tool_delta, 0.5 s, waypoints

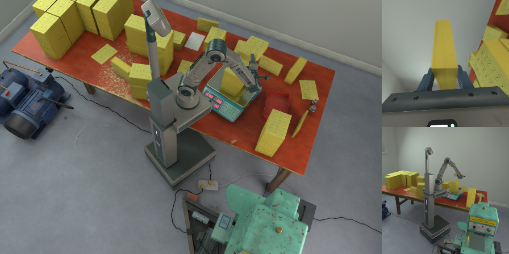R 426 1475 1249, 6 11 99, 4 99 -11, 46. Base. Camera 1940, 3 89 46, 100 -3 0

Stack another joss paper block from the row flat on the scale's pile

R472540422512501505490 B500500500
